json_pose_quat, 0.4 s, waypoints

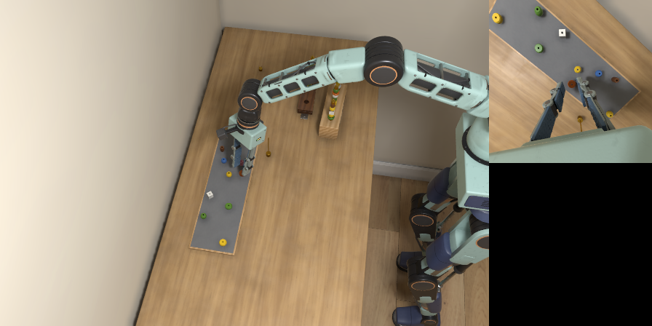R 709 74 61, 11 14 -98, 81 -59 1, 31. Base. Camera 483 1000 1468, 13 -55 -83, -98 -18 -3
{"arm": {"position": [0.709, 0.074, 0.061], "rotation": [0.039, -0.888, -0.450, -0.083], "gripper": 0.031}, "base": [0.000, 0.000, 0.000]}

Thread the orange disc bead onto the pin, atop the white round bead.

{"arm": {"position": [0.710, 0.074, 0.032]}}
